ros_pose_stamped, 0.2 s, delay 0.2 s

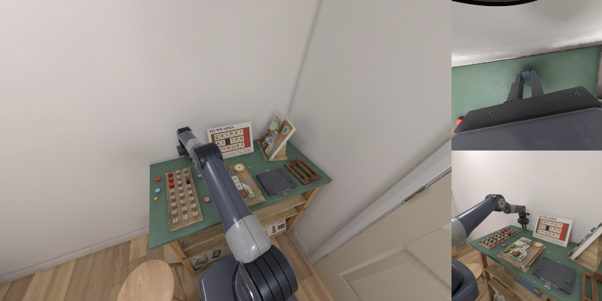R 779 103 22, 23 3 -97, 15 -99 0, 17. Base. Camera 22 124 702, 71 -27 -65, -35 -94 0
pose: {position: {x: 0.7787, y: 0.1034, z: 0.0217}, orientation: {x: -0.990, y: -0.074, z: -0.117, w: 0.008}}
gripper: {position: 0.0171}
base: {forward: 0.0000, left: 0.0000, turn_left: 0.000}

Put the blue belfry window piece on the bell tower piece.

pose: {position: {x: 0.7618, y: 0.0899, z: 0.0681}, orientation: {x: -0.992, y: -0.036, z: -0.118, w: 0.003}}
gripper: {position: 0.0002}
base: {forward: 0.0002, left: -0.0002, turn_left: 0.000}
